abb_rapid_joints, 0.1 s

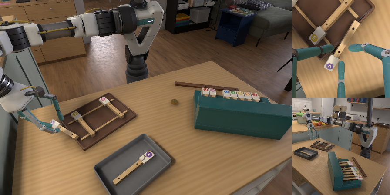R joints 127 79 -101 73 -70 106 -128, 530 -497 61, -11 32 -94, 56 -76 -33, 36, tips 0 -25 199, 21 12 200, -21 12 199. Torso joints 138. Base. Camera 1036 -367 536, -70 29 -65, 39 92 0
MoveAbsJ [126.8,79.3,-101.5,72.8,-70.5,106.1,-128.4], vmax, fine, tool0;
g_MoveTo 35.7;
Set_thumb [0.0,-24.5,199.3];
Set_index [20.9,12.2,199.6];
Set_middle [-20.8,12.2,199.3];
Set_torso [138.1];
Set_base [0.0,0.0,0.0];

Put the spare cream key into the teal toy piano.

MoveAbsJ [126.4,79.3,-101.7,72.9,-70.5,105.7,-128.4], vmax, fine, tool0;
g_MoveTo 35.3;
Set_thumb [0.0,-24.8,199.3];
Set_index [20.6,12.0,199.6];
Set_middle [-20.9,12.2,199.3];
Set_base [0.1,-0.1,0.0];
